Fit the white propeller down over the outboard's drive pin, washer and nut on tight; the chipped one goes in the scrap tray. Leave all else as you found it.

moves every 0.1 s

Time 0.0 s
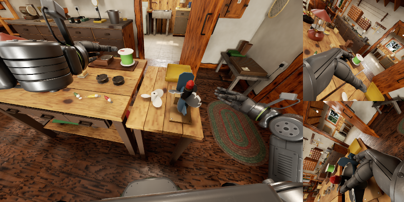C548 R572571325412499548544538581081t513490603i518589604m503590605r489590602l476588586e597616230 L463531336559524577581487442081t513510603i518411604m503411605r489410602l476412586e388518262

R500501499 L500501499
hold
Li501500500r500509501l500502501
Lm501500500r500536496l502520506
Li502500500m502500500r502554473l505545497
Lr502544457l506552473
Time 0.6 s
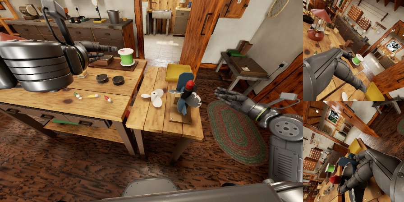C548 R572571325412499548544538581081t513490603i518589604m503590605r489590602l476588586e597616230 L464531336559524577581487442081t513510603i519411604m504411605r489434602l478424590e388518262

Lr502521462l504533460
hold
Ll500500488
Lr500500498l500500496
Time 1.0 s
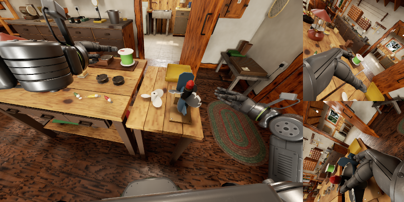C548 R572571325412499548544538581081t513490603i518589604m503590605r489590602l476588586e597616230 L464531336559524577581487442081t513511603i520411604m505411605r491467559l482468552e388518262

Rm500499500 Lr500500498
Ri498500500m500484499r500491501l500498501
Ri496500500m500463488r500464495l502480506 Ll500499499
Ri496500500m501453468r502446473l505455497 Lr500500499
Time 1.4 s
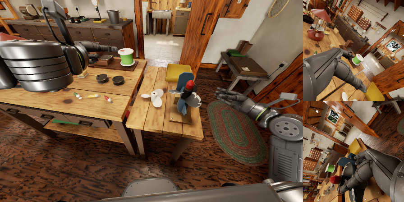C548 R572571325412499548544538581073t513490603i515589604m503562599r489566601l477576590e597616230 L464531336559524577581487442081t513511603i520411604m505411605r491467557l482467550e388518262

Ri497500500m502464463r502457456l506448473
Rm501484473r502480463l503468461 Lr500499499
Rm501496488l502489470
Rm500499494l500500486
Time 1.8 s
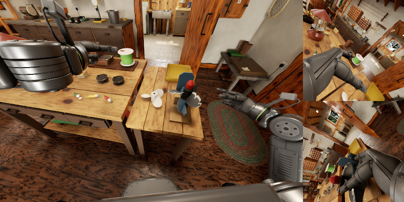C548 R572571325412499548544538581061t513489603i513589604m505537566r491533560l482532554e597616230 L464531336559524577581487442081t513511603i520411604m505411605r492467556l482467550e388518262

Rm500500496r500500495l501500495
R500499499r500500498l501500498 L499499499
R500495499r500500498l500500499e501494501 L499495499e500494499
R500489499r500500499e501488501 L500489498e500488500
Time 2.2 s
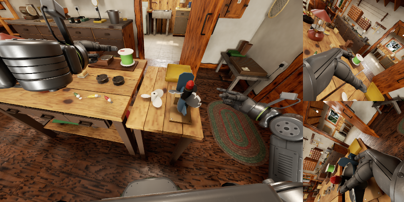C548 R572571325412499548544538581061t513489603i513589604m505537563r491533557l482532551e597616230 L463531336559524577581487442081t513511603i520411604m505411605r492466556l482467550e388518262

R499483499e500481501 L500483498e500481500
R499477499e501476501 L500477498e500476500
R500471499e503472503 L500471499e500472499
R500467499e505470504 L500467499e501470499
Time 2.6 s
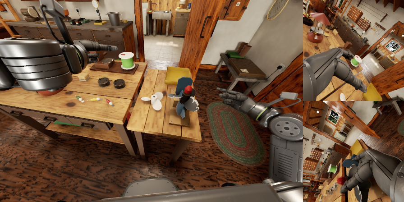C548 R572571325412499548544538581061t513489603i513589604m505537563r491533556l482532551e597616230 L463531335559524577581487442081t513511603i520411604m505411605r492466556l482467550e388518262

R500468499e504470504 L500468499e501470499
R500470499e503471502 L500470499e500471499
R500472498e502472501 L499472499e500472499
R500474498e501473501 L499475499e500473500
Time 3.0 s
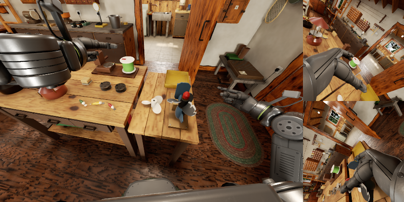C548 R572569325412499548544538581061t513489603i513589604m505537563r491533556l482532551e598616231 L463529336559524577581487442081t513511603i520411604m505411605r492466556l482467550e388518261

R499474499e501473501 L499475499e500473500
R499475499e500473500 L500475499e500473500
R500474499e501472501 L500474499e500472500
R500474499e501472501 L500473498e500472500
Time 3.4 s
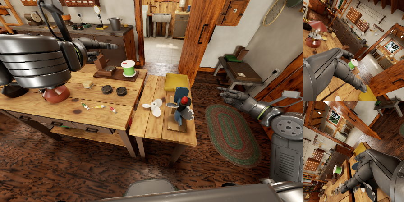C548 R572569325412499548544538581061t513489603i513589604m505537563r491533556l482532551e598615231 L463530336559524577581487442081t513511603i520411604m505411605r492466556l482467550e388517261

R500473499e501472501 L500473498e500472500
R500473499e501472501 L500473498e500472500
R500473499e501472501 L500473499e500472500
R500474499e501472501 L500474499e500472500
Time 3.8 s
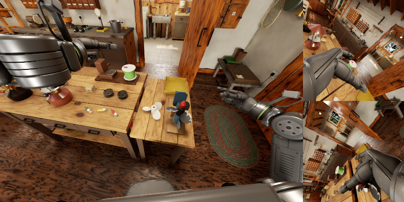C548 R572569325412499548544538581061t513489603i513589604m505537563r491533556l482532551e598617231 L464530335559524577581487442081t513511603i520411604m505411605r492466556l482467550e388519261

R500474499e501472501 L499474499e500472500
R499474499e500472500 L499474499e500472500
R499473498e500471501 L499473498e500471500
R499472498e501471501 L500473498e500471500
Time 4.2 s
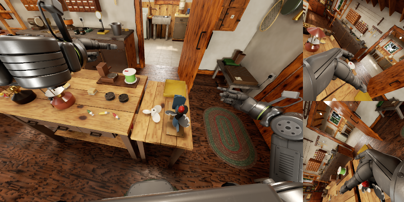C548 R572570325412499548544538581061t513489603i513589604m505537563r491533556l482532551e598617231 L463530335559524577581487442081t513511603i520411604m505411605r492466556l482467550e388519261

R500475498e500472500 L500475498e500472500
R500479499e498474498 L500479499e500474501
R500486499e498481498 L500485499e500480501
R500492499e499488499
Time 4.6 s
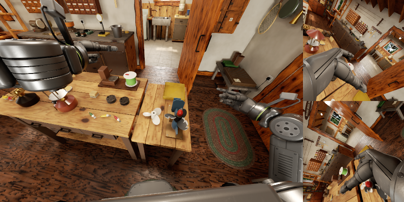C548 R572571325412499548544538581061t513489603i513589604m505537563r491533556l482532551e597616230 L463531336559524577581487442081t513511603i520411604m505411605r492466556l482467550e388518262

hold
hold
hold
hold
B499497503
